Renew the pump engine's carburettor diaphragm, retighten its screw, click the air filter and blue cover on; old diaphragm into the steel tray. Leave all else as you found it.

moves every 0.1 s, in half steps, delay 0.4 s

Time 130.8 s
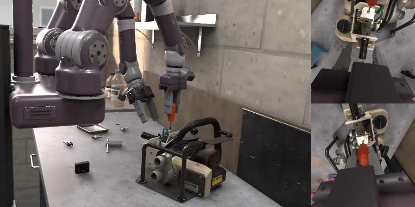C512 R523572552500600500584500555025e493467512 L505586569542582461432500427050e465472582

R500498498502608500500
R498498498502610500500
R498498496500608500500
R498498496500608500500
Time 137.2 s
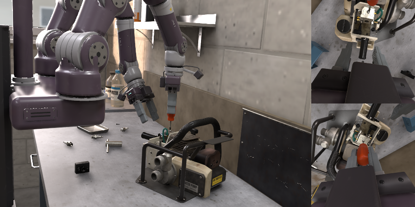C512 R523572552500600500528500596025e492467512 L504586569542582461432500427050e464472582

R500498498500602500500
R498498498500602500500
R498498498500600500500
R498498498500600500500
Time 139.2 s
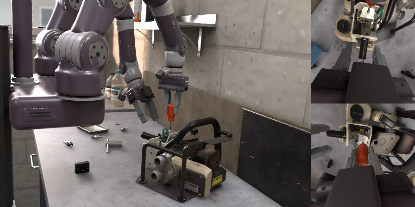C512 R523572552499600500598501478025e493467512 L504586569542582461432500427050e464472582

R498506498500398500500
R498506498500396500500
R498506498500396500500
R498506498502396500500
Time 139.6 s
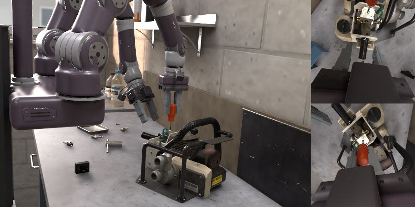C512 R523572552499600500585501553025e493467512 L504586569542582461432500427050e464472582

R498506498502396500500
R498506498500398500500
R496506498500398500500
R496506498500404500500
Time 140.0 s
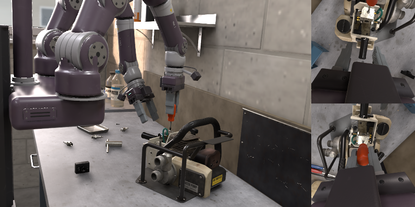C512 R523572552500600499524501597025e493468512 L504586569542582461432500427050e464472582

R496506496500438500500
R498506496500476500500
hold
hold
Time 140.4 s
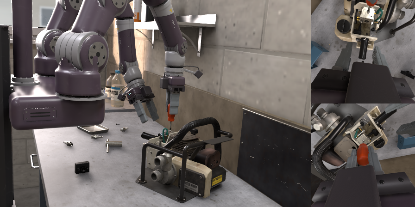C512 R523572552500600500451500587025e493468512 L505586569542582461432500427050e464472582

R498500496
R498492496
R496478492
R496462486
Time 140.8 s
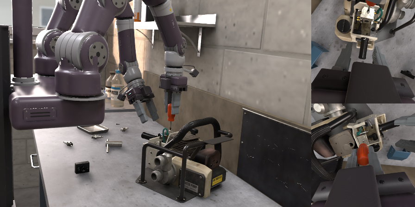C512 R523572552500600500436500577025e493467512 L504586569542582461432500427050e464472582

R492448474500502500500
R490442462500506500500
R490448452500516502500
R490456448500530502500 L500498498500500500487
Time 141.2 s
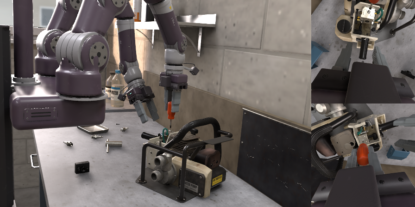C512 R523568551500600500436500577025e491464510 L505586569542582461432500427050e464472582

R490468450498546500500 L504498496504500502500
R488480450498558500500 L506498490508500506500
R488486450500566500500 L512496484512500514500
R488488452500568500500 L518496478518500522500
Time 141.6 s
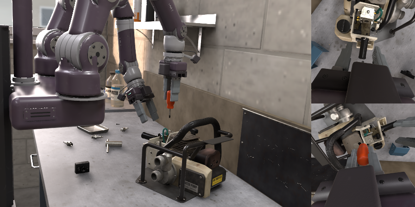C512 R521557541500600501446499584025e486456500 L504586569542582461432500427036e464472582

R490490452498570502500 L522494472524500526500
R490490452498568502500 L526492470526500528500
R490490458500560500500 L524492472524500526500
R490492464500552500500 L522492476520498522500
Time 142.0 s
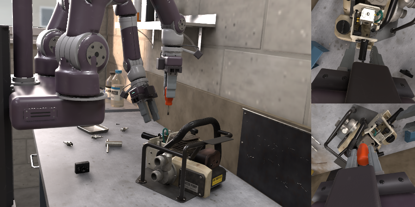C512 R518554531501600501491499600025e482451492 L507586566533589469432499427037e468469575

R490492468500550500500 L520492480520498520500
R490492468498550500500 L520492480520498520500
R490492470498544500500 L518492484520498518500
R492494478500532500500 L512494490516500514500
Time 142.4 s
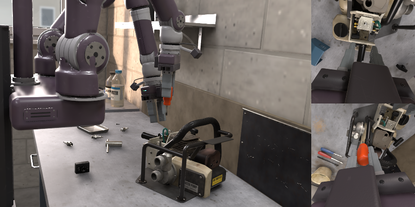C512 R517552522500600501537499593025e479449486 L513584560515598485432499427037e476465563

R496496486500520500500 L506496494510500510500
hold
hold
R496498502
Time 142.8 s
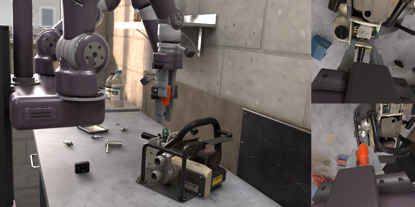C512 R515551516500600500565500576025e476447482 L517583556502600498432500426037e479466555

hold
hold
hold
R498498500 L498498500
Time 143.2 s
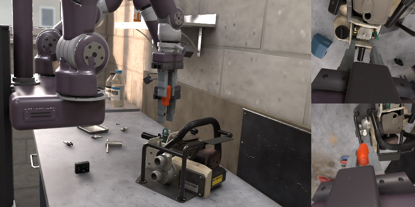C512 R515551515500600500567500574025e476447482 L518583556500600500433500426037e479467555

R498498502
hold
hold
hold
L500506500
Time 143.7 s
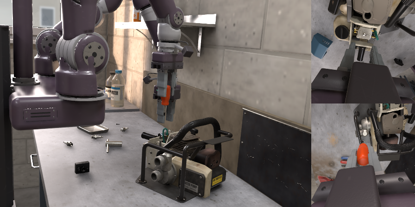C512 R515551515500600500567500574025e476447482 L518583556500600500433500426037e479467555

L502514498
L504524496
L504530496
L502528498
L498522498502500498500
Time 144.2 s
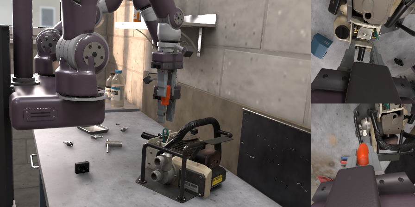C512 R515551515500600500567500574025e476447482 L518584556500600500433500426037e481468555

L496514500
L496506500
hold
hold
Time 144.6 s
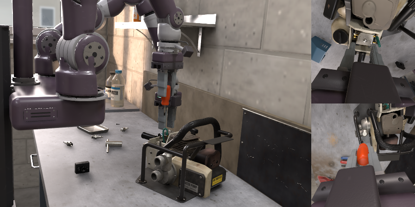C512 R515551515500600500567500574025e476447482 L519590556500600500433500426037e484473554

L500498500500500500496
hold
L498498500500500500496
hold
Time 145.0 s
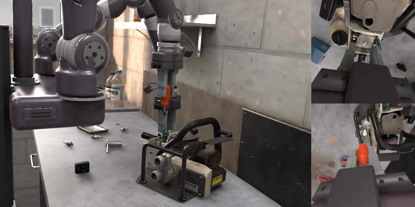C512 R515551515500600500567500574025e476447482 L519592556500600501433501426037e484473554

L498498500500500500496
hold
hold
L496496500
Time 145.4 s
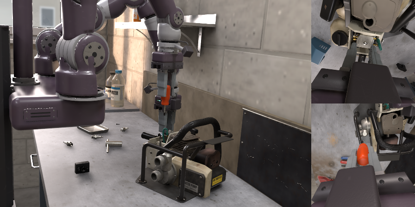C512 R515551515500600500567500574025e476447482 L519591556500600501433500426031e484474554

L496494500
L498486500
L498478500
L498470500
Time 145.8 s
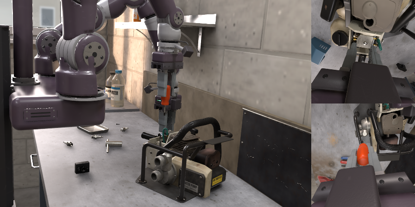C512 R515551515500600500567500574025e476447482 L519591556500600501433500426031e484473554

L498466498
L496472498
L498482500
L498490500
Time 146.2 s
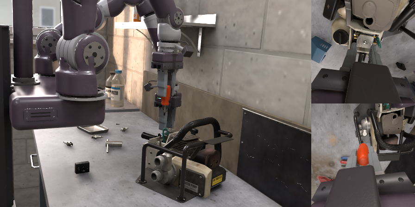C512 R515551515500600500567500574025e476447482 L519588556500600501433500426031e482470554

hold
L498498500
hold
L496498502
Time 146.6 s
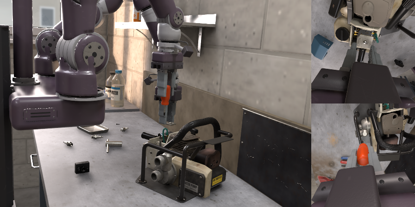C512 R515551515500600500567500574025e476447482 L519583555500600501433500426031e480468554

L492500510
L488504522
L480506544
L469506566
L463506584
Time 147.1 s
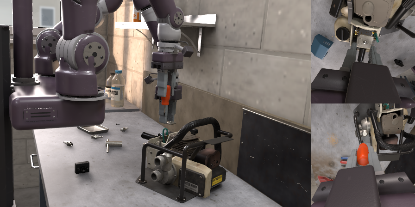C512 R515551515500600500567500574025e476447482 L519583556500600501433500426031e480467555

L459512596500500500500
R498500506 L459526596
R502500514 L463542592
R506502526 L467560582
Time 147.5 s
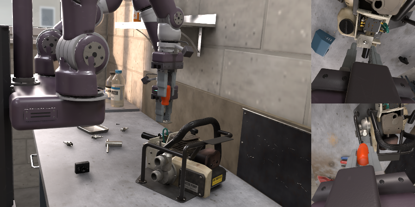C512 R515551515500600500567500574025e476447482 L514584567500600500433500426031e478467563

R508506538 L469576572
R512508550 L469584568
R514508558 L468588564
R512508562 L470578554
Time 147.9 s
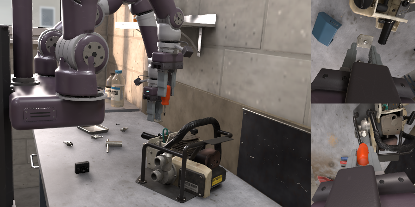C512 R516551518500600500567500574025e478448484 L506592588500600499433499426031e479473578

R512510562 L472566544
R512512558 L478546528
R514512556 L486528516
R514518554 L494512506
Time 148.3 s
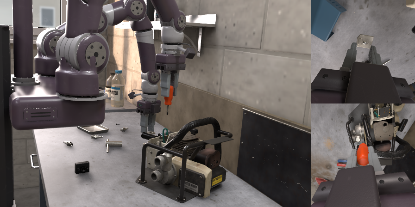C512 R519553529500600499567501574025e483451493 L500610602499600499433499426031e481489592

R512526550
R512534546
R510540542
R508542534
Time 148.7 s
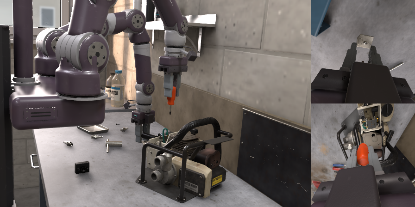C512 R522556543500600499567501574025e488457502 L496620608500600500433500426031e480495596

R506538524
R502530512
R500522504
R500514500
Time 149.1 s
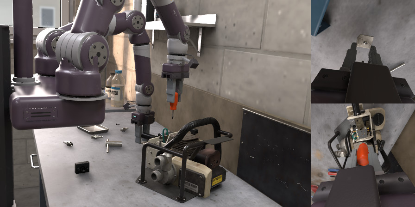C512 R525564553500600499567501574025e492465511 L496620608500600500433500426031e480495596

R500508498
hold
hold
hold
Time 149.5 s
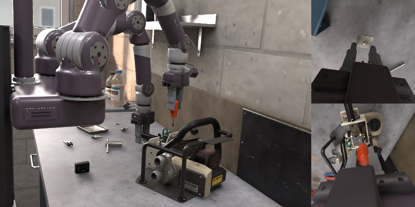C512 R525571556500600500567500574025e493469514 L496620608500600500433500426031e480495596

hold
hold
R498498496
L500496498
R500498496
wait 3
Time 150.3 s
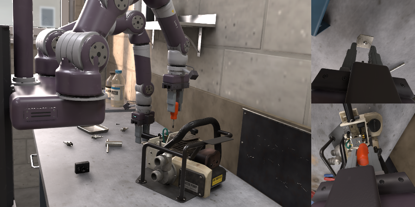C512 R526571556500600500567500574025e494469514 L496620608500600500433500426031e480495596

R498500496 L500504496
R498504496 L500510496
R500508494 L498518496
R500512494 L498524496498500498500
R498512494 L500522498
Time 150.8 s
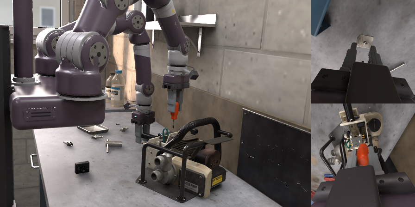C512 R526572556500600500567500574025e494469514 L496620608500600500433500426031e480496596

R498508496 L500518498500500500500
R498504496 L500512498
R498502496 L498508496
L498506498
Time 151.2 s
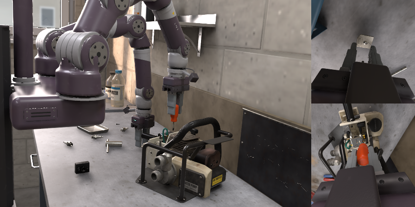C512 R526574556500600500567500574025e494471515 L496625608500600499433500426031e481500597

hold
L500504498
hold
hold
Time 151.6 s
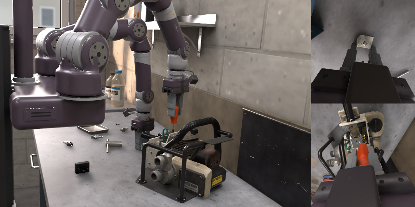C512 R526575555500600500567500574025e495471515 L496627608500600499433500426031e482502597

R498500496 L500502498500500500511
hold
R496500494 L502500502
R494500494 L498496502
